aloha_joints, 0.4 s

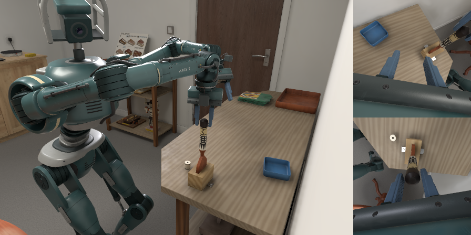R joints 109 -3 -97 60 111 -93 140, 495 68 254, -1 1 -100, 98 22 0, 34. L joints 132 64 -122 105 -63 53 -14, 513 243 289, 44 -47 -77, -73 -68 0, 49. Torso joints 343. Base. Camera 738 -661 608, -39 83 -40, 90 43 1
[2.310, 1.118, -2.138, 1.830, -1.098, 0.927, -0.240, 0.44, 1.910, -0.060, -1.692, 1.041, 1.943, -1.619, 2.441, 0.31, 0.343, 0.000, 0.000, 0.000]

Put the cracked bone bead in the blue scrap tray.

[2.309, 1.118, -2.138, 1.830, -1.098, 0.927, -0.240, 0.44, 1.891, -0.062, -1.660, 1.033, 1.911, -1.643, 1.952, 0.18, 0.344, 0.000, 0.000, 0.000]
